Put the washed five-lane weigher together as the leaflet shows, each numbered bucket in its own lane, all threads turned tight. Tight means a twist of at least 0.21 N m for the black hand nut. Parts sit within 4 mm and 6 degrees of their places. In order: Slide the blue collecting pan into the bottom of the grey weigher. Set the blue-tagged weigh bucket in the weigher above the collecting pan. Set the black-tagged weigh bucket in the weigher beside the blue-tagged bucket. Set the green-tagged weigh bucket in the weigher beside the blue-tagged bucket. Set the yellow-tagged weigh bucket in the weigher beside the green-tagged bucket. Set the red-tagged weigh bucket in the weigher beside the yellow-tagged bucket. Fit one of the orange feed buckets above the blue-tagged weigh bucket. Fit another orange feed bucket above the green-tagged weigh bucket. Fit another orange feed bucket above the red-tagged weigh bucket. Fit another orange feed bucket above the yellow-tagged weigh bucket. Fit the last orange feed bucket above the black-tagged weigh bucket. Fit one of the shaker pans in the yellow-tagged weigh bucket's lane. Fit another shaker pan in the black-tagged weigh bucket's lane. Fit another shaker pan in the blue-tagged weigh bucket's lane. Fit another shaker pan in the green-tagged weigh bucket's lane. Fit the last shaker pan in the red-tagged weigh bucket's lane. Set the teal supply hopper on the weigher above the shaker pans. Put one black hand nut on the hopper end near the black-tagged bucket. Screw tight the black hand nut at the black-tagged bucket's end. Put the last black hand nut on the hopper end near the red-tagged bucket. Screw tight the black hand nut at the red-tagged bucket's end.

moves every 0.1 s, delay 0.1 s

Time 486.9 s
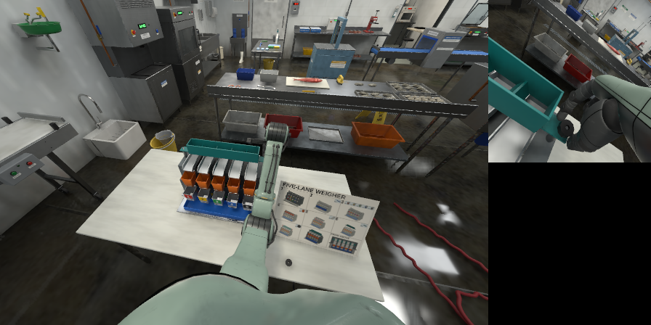C545 R534640402500600500519500598003t502540648i538569650m509554584r487551575e516640309 E467545

Rt512508500i493489497
Rt512507500
Rt512508499i493490496
Rt512508498i493489495
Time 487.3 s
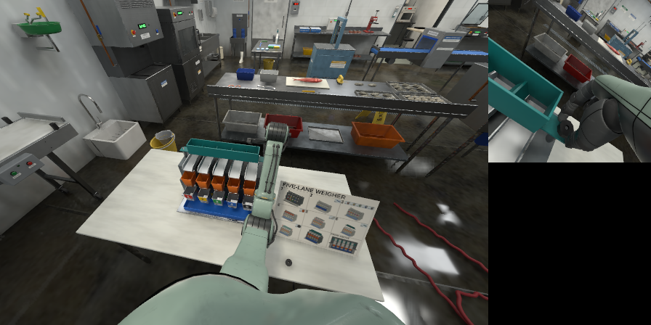C545 R534640402500600500519500598004t506539649i535570651m509554584r487551575e516640309 E467545

Rt513509497i493489495
Rt513510497i493489495
Rt513512496i493488495
Rt512513496i494487495
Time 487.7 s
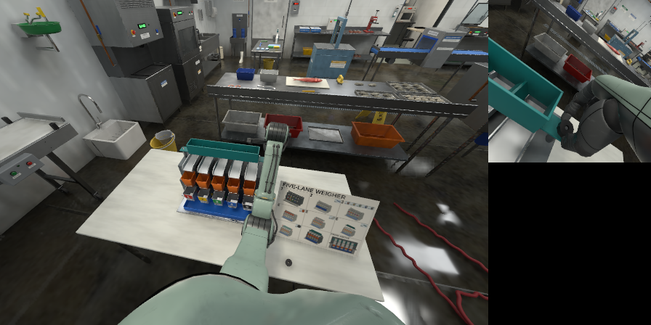C545 R534640402500600500519500598010t513535649i528574651m509554584r487551575e516640309 E467545

Rt510514496
Rt503499500i498500500
Rt501497500i499504500
Rt500496500i500505500
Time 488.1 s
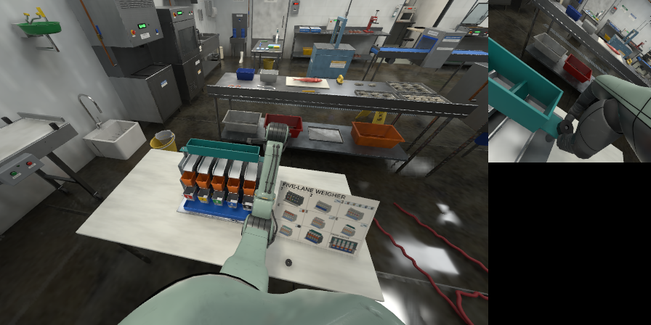C545 R534640402500600500519500598013t519533649i521576651m509554584r487551575e516640309 E467545

Rt496497499i503503499
Rt489500500i510499500
R500500500t484506500i515494500
Rt485509500i515491500
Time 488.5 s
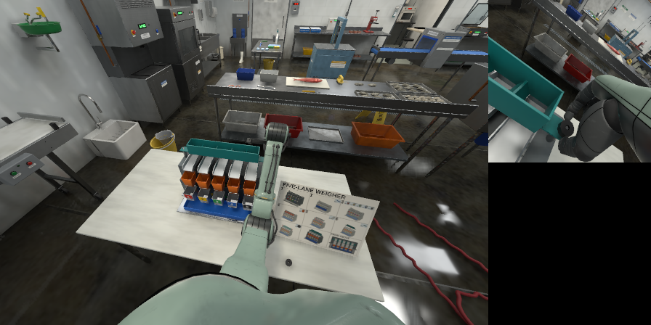C545 R534640402500600500519500598017t512530649i528578650m509554584r487551575e516640309 E467545

Rt493510499i508491499
Rt503511499i499490498
Rt510513499i493487497
Rt510512499i492487496
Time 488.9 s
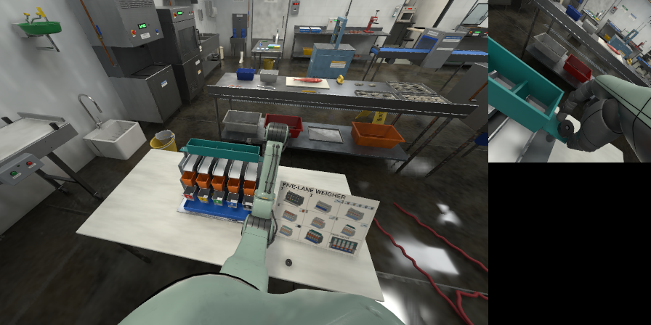C545 R534640402500600500519500598001t503541648i538568649m509554584r487551575e516640309 E467545

Rt511507500i493490497
Rt512507499i494491496
Rt513507499i493491496
Rt513508498i493491496
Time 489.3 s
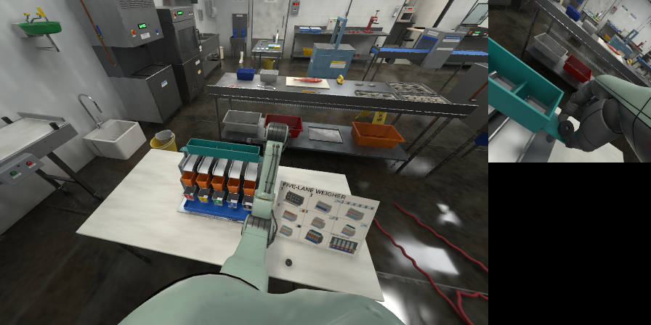C545 R534640402500600500519500598003t506539649i534569650m509554584r487551575e516640309 E467545

Rt514509497i493490495
Rt514511496i493489495
Rt514512496i494488495
Ri495487496
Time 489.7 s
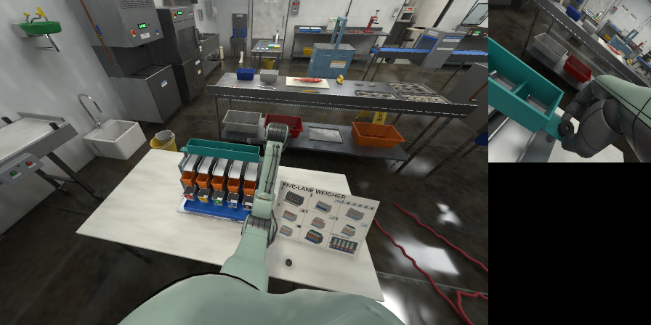C545 R534641402500600500519500598010t512535649i526574650m509554584r487551575e516640309 E467545

Rt511514496i498487496
Rt505498500i498503500
Rt504495500i499505500
Rt500496500i501504500
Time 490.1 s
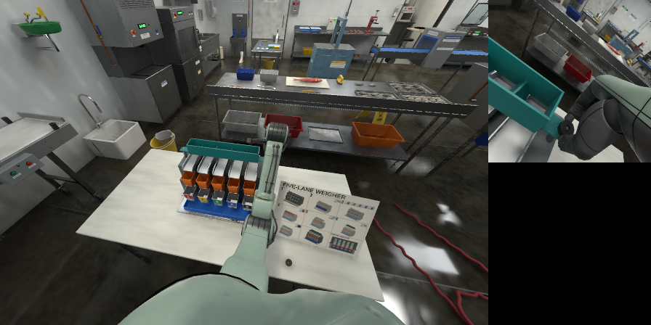C545 R534641402500600500519500598014t518532649i521576650m509554584r487551575e516640309 E467545

Rt493499500i507501500
Rt486504500i514496500
Rt484508500i516492500
Rt489509500i511491499
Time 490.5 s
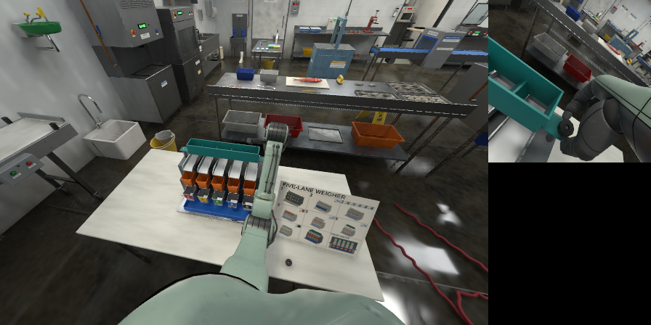C545 R534640402500600500519500598015t509532649i532577651m509554584r487551575e516640309 E467545

Rt499510500i502491499
Rt507512499i494488497
Rt511513498i492487496
Rt511508500i493490497
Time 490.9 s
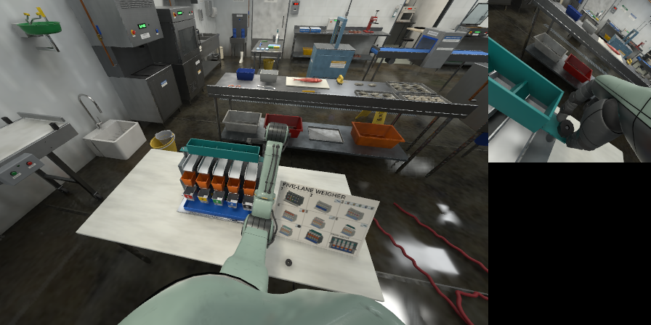C545 R534640402500600500519500598000t504541649i537568650m509554584r487551575e516640309 E467545

Rt512507500
Rt513507499i494491496
Rt513507498i493491495
Rt515508497i493491495
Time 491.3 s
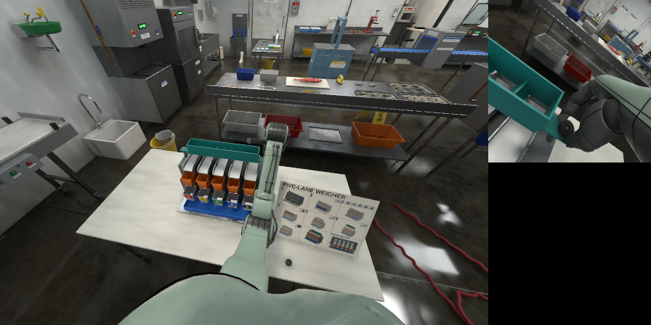C545 R534640402500600500519500598002t505540649i534569650m509554584r487551575e516640309 E467545

Rt516509498i493491496
Rt517510497i493490496
Rt517511497i494489496
R501499499499501500500t517512497
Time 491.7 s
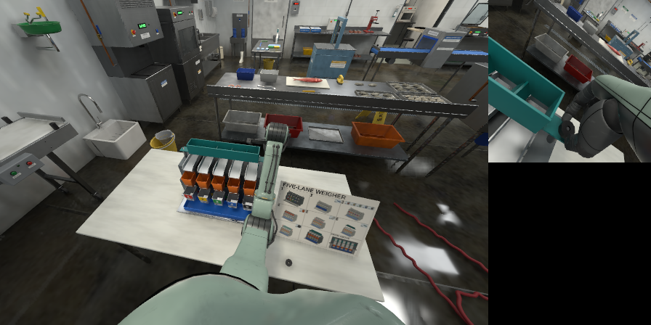C545 R534641402500600500518500598008t508537648i526573650m509554584r487551575e516640308 E467545

R501499498t512510498i498489497
Rt511503500i498498499
Rt511495501i498505500
Rt509494501i498505500
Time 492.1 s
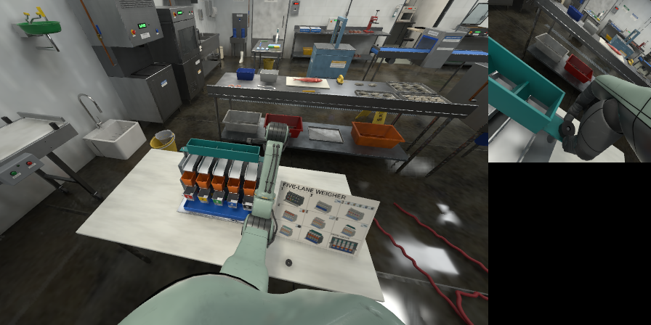C545 R534641402500600500518500598012t512534648i523575650m509554584r487551575e517639309 E467545

hold
Rt501498500
hold
hold
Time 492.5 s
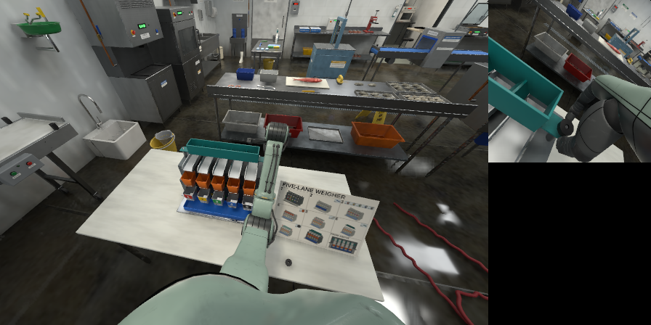C545 R534641402500600499519501598019t519529649i521579650m509554584r487551575e516639309 E467545

Rt500501500i500501500m500499501
Ri499502499m499500503r500498504
hold
Ri499502500
Rt500495501i500509502m500500504
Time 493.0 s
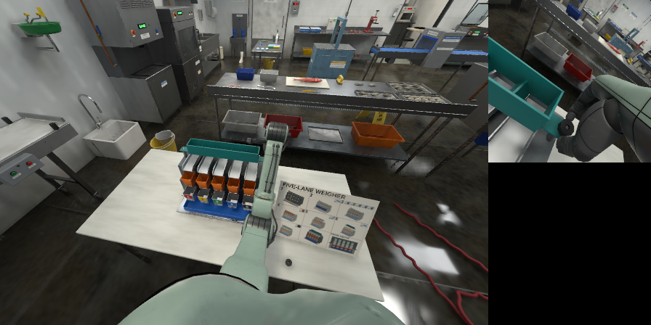C545 R534641402500600499519501598019t519530649i520581650m508554587r487549578e516639309 E467545

Rt500482503i501518503m499501526r500500501
Rt501472502i504530502m498535555
Rt501464498i507527500m499564556
Ri507524496m501561533
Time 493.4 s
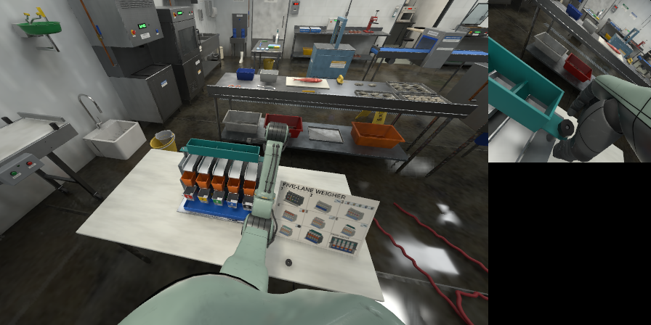C545 R534641402500600499519501598060t519508651i522607653m506568631r487549580e516639309 E467545

R500500500t500485497i507514497m502536508
Rm502517500
Rt500498499m501510500
hold
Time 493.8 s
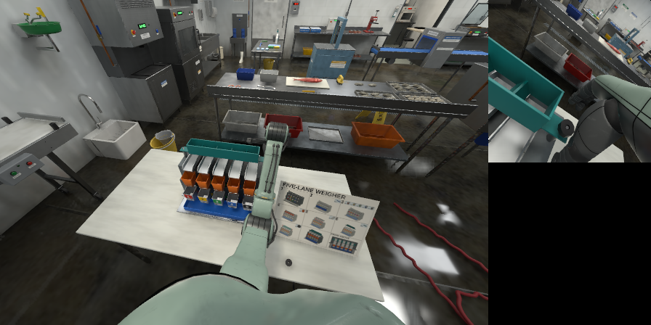C545 R534641402500600499519501598115t520488648i530624650m508620650r487549580e516639309 E467545

R500500500500499500500t500503501i500496501m500497500
R500500500500497500500t500507502m500497500
R500500500500496500500t500506501i500498500m500499500
R500500500501496500500t500506500i500496500m500499500
